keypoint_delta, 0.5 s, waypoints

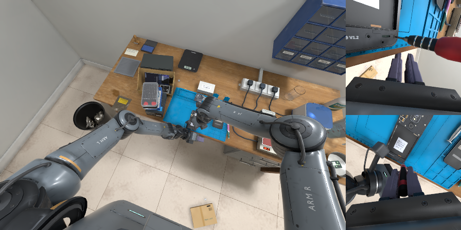R 158 788 234, 0 100 0, 93 0 36, 19. L 195 899 166, 80 59 -12, 54 -80 -26, 12. Camera 886, 0 93 36, 100 0 0

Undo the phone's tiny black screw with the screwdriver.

R500504499528500495473500503 L500500499
